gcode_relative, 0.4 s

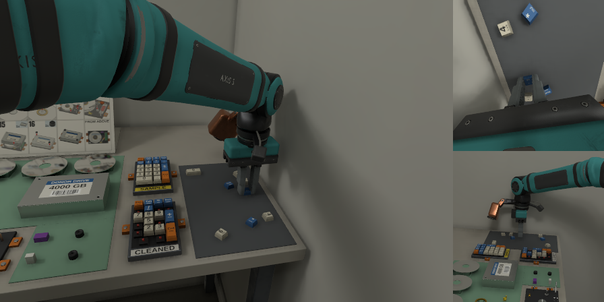R 737 79 15, 0 0 -100, -80 60 0, 16. Camera 255 -191 379, 74 51 -45, 60 -80 7

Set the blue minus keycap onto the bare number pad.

G91 G1 X-21.1 Y8.7 Z32.8 A0.0 B0.1 C0.0 S0.0
